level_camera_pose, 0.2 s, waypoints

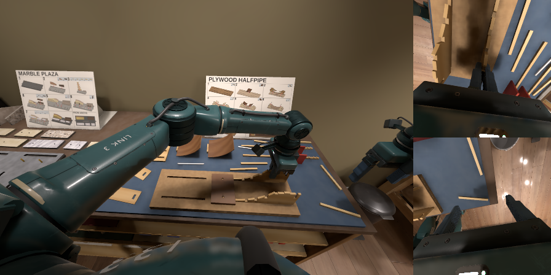R 477 373 247, 1 100 -1, 100 -1 -5, 96. L 228 443 311, 1 100 -1, 6 1 100, 5. Base. Head 15 41. Camera 1385, 0 66 75, 100 0 0
R619593312501600499600499495096 L557611328501600499506501600005 B500500500 E500500

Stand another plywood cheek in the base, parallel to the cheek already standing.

L557611328501600499506501600001
